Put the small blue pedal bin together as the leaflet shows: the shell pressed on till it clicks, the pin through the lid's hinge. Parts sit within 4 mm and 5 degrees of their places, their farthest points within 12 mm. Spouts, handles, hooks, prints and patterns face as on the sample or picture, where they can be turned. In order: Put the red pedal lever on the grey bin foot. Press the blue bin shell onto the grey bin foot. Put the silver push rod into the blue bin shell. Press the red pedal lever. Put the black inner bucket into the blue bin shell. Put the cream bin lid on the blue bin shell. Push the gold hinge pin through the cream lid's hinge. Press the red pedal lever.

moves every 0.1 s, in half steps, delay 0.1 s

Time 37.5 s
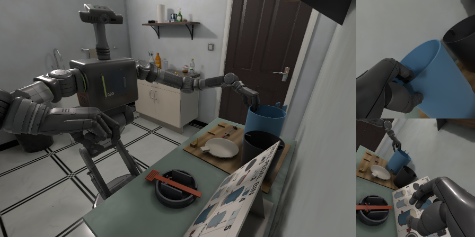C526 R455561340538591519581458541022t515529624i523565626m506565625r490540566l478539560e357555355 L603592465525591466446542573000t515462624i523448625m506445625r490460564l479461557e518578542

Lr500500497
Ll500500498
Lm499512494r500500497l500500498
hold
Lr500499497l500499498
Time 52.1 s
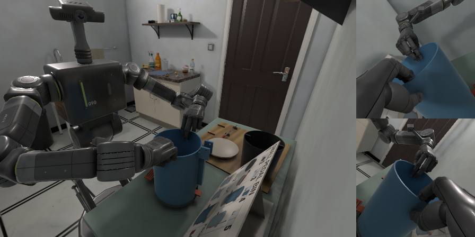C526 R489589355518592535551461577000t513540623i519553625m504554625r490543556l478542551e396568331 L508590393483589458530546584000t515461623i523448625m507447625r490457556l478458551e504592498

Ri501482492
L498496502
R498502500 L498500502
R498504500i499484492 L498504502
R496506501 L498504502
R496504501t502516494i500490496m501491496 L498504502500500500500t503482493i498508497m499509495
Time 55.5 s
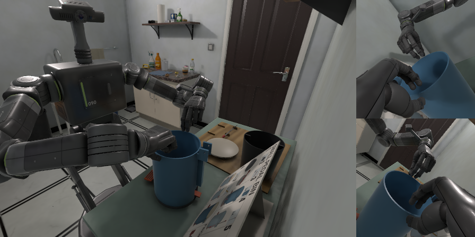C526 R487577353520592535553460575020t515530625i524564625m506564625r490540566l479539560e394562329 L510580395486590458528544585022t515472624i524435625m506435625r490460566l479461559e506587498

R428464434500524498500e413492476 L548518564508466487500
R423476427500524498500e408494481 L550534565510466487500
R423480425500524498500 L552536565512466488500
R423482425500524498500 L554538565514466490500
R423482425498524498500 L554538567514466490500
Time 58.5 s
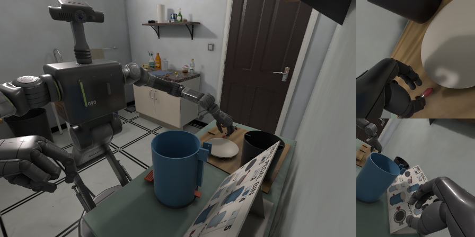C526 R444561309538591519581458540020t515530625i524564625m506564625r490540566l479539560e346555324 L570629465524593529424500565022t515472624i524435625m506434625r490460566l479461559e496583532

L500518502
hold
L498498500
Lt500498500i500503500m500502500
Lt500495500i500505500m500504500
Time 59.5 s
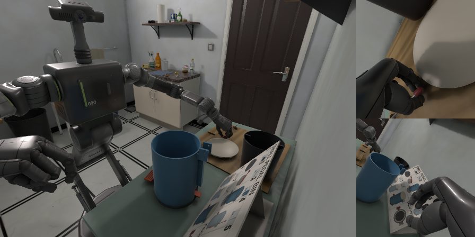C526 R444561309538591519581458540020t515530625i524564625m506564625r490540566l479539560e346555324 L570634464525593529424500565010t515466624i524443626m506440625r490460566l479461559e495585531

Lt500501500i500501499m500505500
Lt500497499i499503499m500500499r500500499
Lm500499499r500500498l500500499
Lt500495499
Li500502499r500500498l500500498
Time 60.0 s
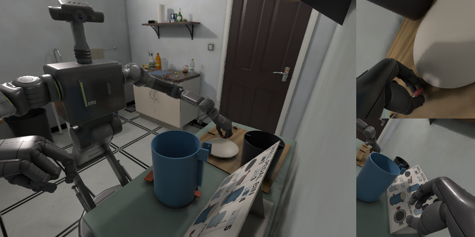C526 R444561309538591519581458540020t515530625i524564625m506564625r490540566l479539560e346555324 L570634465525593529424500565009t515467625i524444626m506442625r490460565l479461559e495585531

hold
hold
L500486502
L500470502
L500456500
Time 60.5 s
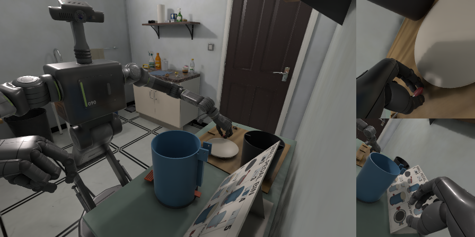C526 R444561309538591519581458540020t515530625i524564625m506564625r490540566l479539560e346555324 L570632465525593529424500565009t515466625i525444626m506441625r490460563l479461557e495585531

L498448500
L498434500
L498426500
L498424500e514470502
L500424502
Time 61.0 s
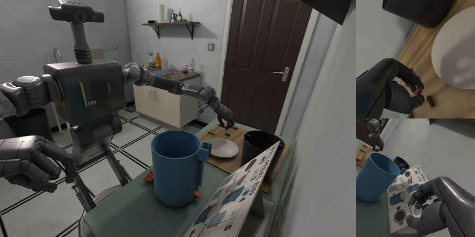C526 R444561309538591519581458540020t515530625i524564625m506564625r490540566l479539560e346555324 L570616464525593529424500565008t515466625i525444625m506441625r490460563l479461557e497579532

L500422500
L500424500
L498424500
L498424502t501498499i499502500m500501500
L498422502
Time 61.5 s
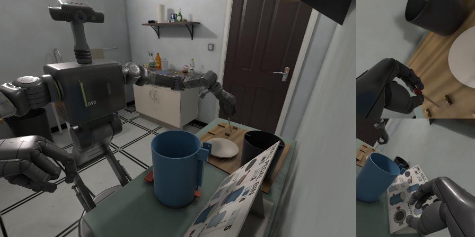C526 R444561309538591519581458540020t515530625i524564625m506564625r490540566l479539560e346555324 L570595464525593529424500565007t515465624i524445625m506441625r490460563l479461557e501573531

L498430500
L500456500
hold
L498498502
R498498502
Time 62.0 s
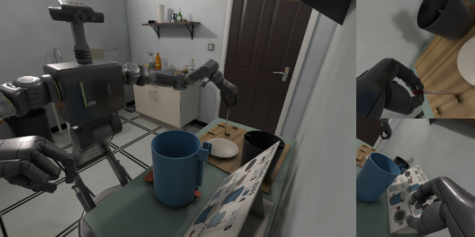C526 R444561309538591519581458540020t515530625i524564625m506564625r490540566l479539560e346555324 L570584464525593529424500565007t515465624i524445626m506441625r490460563l479461557e504570528

R500498498 L496494497t500496499m500502499r500499499l500499500
R521498483 L486480473498502500500t500494499i499503499m500503499r500499498l500499498
R542500466 L474464445498506502500r500500497
R551502458 L467454428500508502500t500494499m500504499r500500497l501499498
R549500459 L464452421500510502500i499504499r500500497l500499498
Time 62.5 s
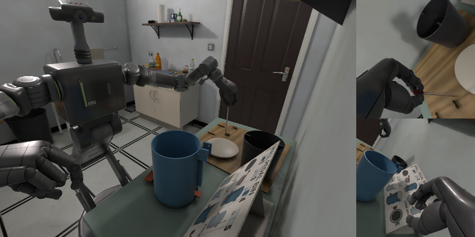C526 R450561305538591519581458540020t515530625i524564625m506564625r490540566l479539560e353556323 L566579457525593527426500568005t515464624i524446626m507441625r490459561l478460555e506571523

R530498476 L460448421498510502500t500494498l500499498
L460446423498510502500m499504498r499499498
L457446424498508502500
R495496503500500500500 L458446422497508504500
L462448423499510504500
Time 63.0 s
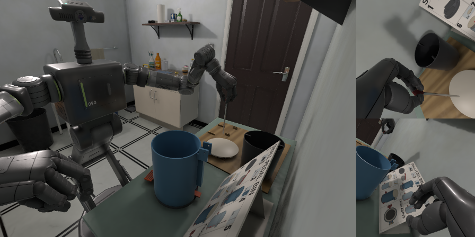C526 R455561300538591519581458541020t515530625i524564625m506564625r490540566l479539560e362555322 L555565434525594524433500574005t515464624i523446626m506442625r490459558l478459553e513568502

L462448421500510502500e510462425
L462448421498510502500e508446438
R498498502 L462448423498510502500e505440446
L461448425498510502500e499444441
L461448425497510504500e494448436
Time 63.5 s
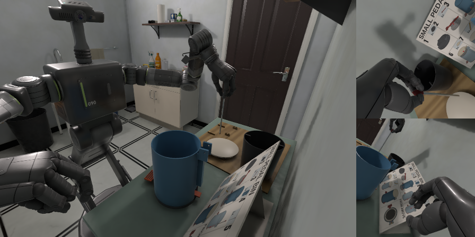C526 R455562300538591519581458540020t515530625i524564625m506564625r490540566l479539560e362555322 L545551412525595521440498580005t515464624i523446626m506442625r490459558l478459553e516556483

L462448423497510504500e487454427
L462450423498510502500
L461450425498510502500
L461448425498508502500
L461448425498508502500
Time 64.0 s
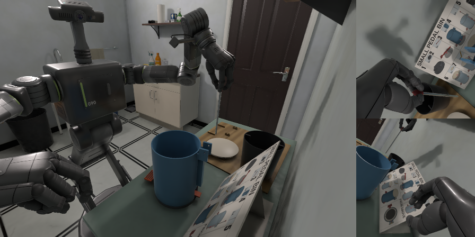C526 R455562300538591519581458540020t515530625i524564625m506564625r490540566l479539560e362555322 L535538390524596517447498585005t515464624i523446626m506442625r490459558l478459553e512543463

L463448425498510502500i500502499r500499499l501500499
L463450425500510502500e454432446
L461454425500510502500e450420458
L468476436498508502500e456450459
L472500447496508501500e469484465
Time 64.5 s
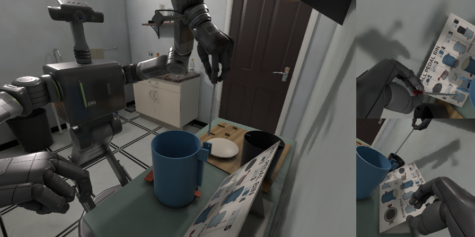C526 R455562300538591519581458540020t515530625i524564625m506564625r490540566l479539560e362555322 L524525368523596515455497589005t515464624i524446625m506442625r490458557l479459552e500525447

L487510470
hold
hold
hold
hold
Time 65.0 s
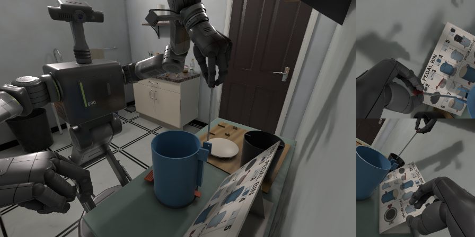C526 R456562300538591519581458541020t515530625i524564625m506564625r490540566l479539560e362555322 L522527362523596513458498591005t515464624i524447625m506442625r490458557l479459552e496523442

hold
hold
hold
L499498506
hold
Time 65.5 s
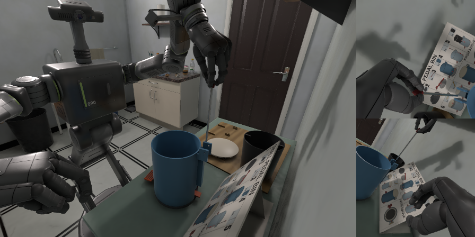C526 R455562300538591519581458540020t515530625i524564625m506564625r490540566l479539560e362555322 L522527362523596513458498591005t515464624i524447625m506442625r490458557l479459552e496523442

hold
L499496504t499494499m500505498
L497504504500500502500
L495518507497500504500
L497530508495500503500
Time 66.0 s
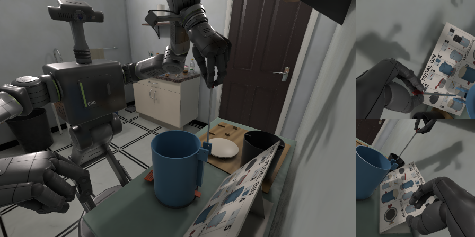C526 R455562300538591519581458540020t515530625i524564625m506564625r490540566l479539560e362555322 L521528362522597513458497591005t515464625i524447625m506442625r490458557l479459552e496523442

L499534506
L497532504
L495530505
L493528505
L493526507
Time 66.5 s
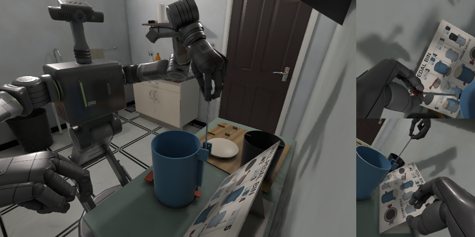C526 R455562300538591519581458540020t515530625i524564625m506564625r490540566l479539560e362555322 L520537363521597511458499591005t515464625i524447625m506442625r490458557l479459552e501531445

L495518507
L497506506
L497500504
hold
hold
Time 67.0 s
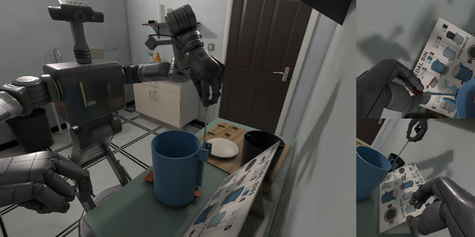C526 R455562300538591519581458540020t515530625i524564625m506564625r490540566l479539560e362555322 L520541363521597511458499591005t515464625i524447625m506442625r490458557l479459552e502535446

L487504506
L478510509
L484506510
hold
L499498504
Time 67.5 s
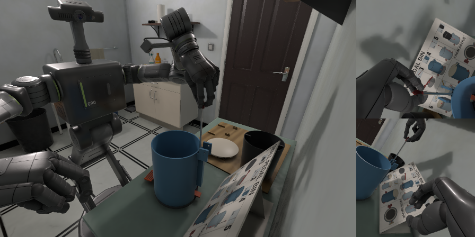C526 R455562300538591519581458540020t515530625i524564625m506564625r490540566l479539560e362555322 L516543364521597511458499591004t515464625i524447625m506442625r490458557l479459552e503537447

hold
hold
hold
L502494502
L504494503
L504498503
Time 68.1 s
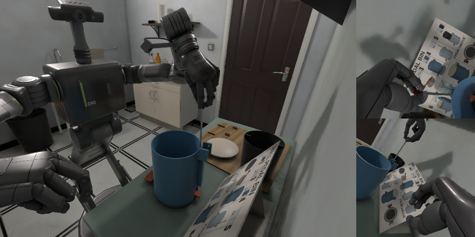C526 R455562300538591519581458540020t515530625i524564625m506564625r490540566l479539560e362555322 L517543364521597511458498591004t515464625i524447625m506442625r490458557l479459552e503537447

L501502504
L499506504
L499508504
L499512504
L501514504t500493497i500501500
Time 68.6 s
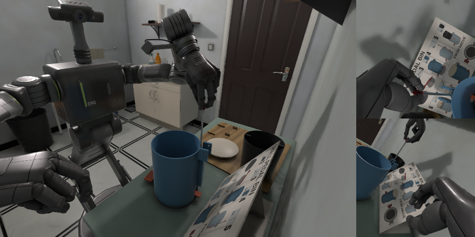C526 R455562300538591519581458540020t515530625i524564625m506564625r490540566l479539560e362555322 L517544364521597511458499591004t514464625i524447625m506442625r490458557l479459552e503537447

L502514502
hold
hold
hold
L501500504
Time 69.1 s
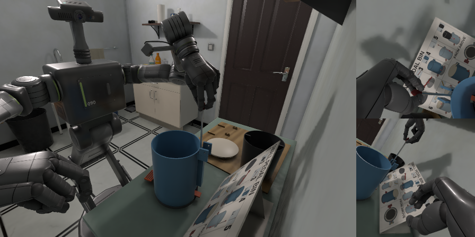C526 R455562300538591519581458540020t515530625i524564625m506564625r490540566l479539560e362555322 L517545363521597511458499591004t514464624i524447625m506443624r490458557l479459552e503538447

L501492504
L501486504
L499482504
L497484506
hold
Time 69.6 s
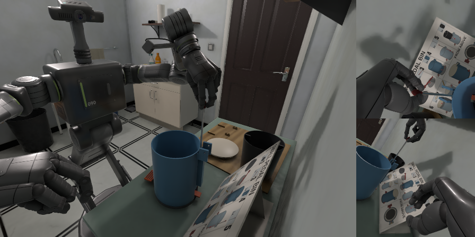C526 R455562300538591519581458540020t515530625i524564625m506564625r490540566l479539560e362555322 L517543363521597511458498591004t515464624i524447626m506442625r490458557l479459552e503537446

L499496504
hold
hold
hold
L504500503
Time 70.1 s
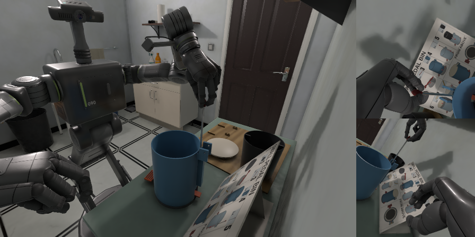C526 R455562300538591519581458540020t515530625i524564625m506564625r490540566l479539560e362555322 L517542364521597511458498591004t515464624i524447626m506442625r490458557l479459552e503536446

L508502501
L506504501
L502506502
L499508504
L499510504
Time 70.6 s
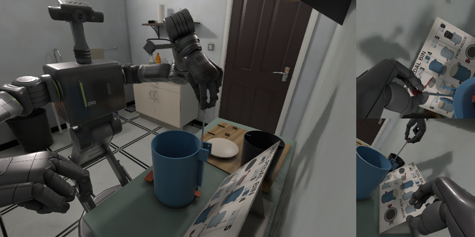C526 R455562300538591519581458540020t515530625i524564625m506564625r490540566l479539560e362555322 L518544363521597511458499591004t515464624i524447626m506442625r490458557l479459552e503537446

L499512504
L499512504t501494499
L501512504
hold
hold
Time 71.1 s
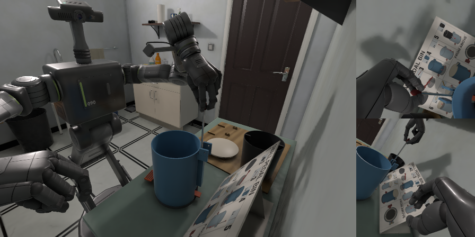C526 R455562300538591519581458540020t515530625i524564625m506564625r490540566l479539560e362555322 L518545363521597511458499591004t515464624i524447625m506443624r490458557l479459552e503539447

hold
L501492504
L499480504
L499480504
hold
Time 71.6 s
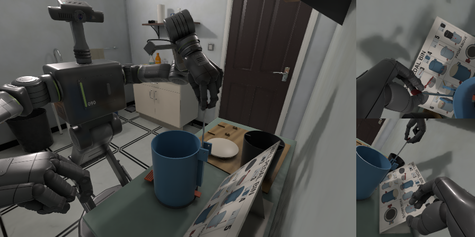C526 R456562300538591519581458540020t515530625i524564625m506564625r490540566l479539560e362555322 L519543363521597511458498591004t516464624i524447626m506443625r490458557l479459552e503537446

hold
hold
hold
hold
hold
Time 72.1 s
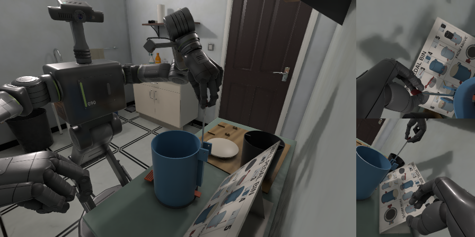C526 R455562300538591519581458540020t515530625i524564625m506564625r490540566l479539560e362555322 L519543363521597511458498591004t516464624i524447626m506443625r490458557l479459552e503537446

hold
hold
L502500500
L502500498
L500504500
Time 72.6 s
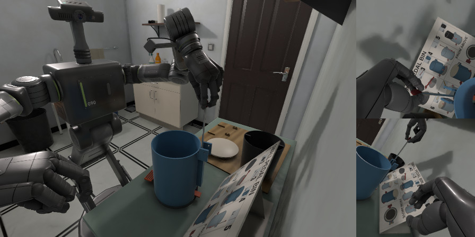C526 R455562300538591519581458540020t515530625i524564625m506564625r490540566l479539560e362555322 L519543363521597511458499591004t516464624i524447626m506442625r490458557l479459552e503537446

L500504502t499494498m500504498
L499508504
L499510504
L499512504
L499510504
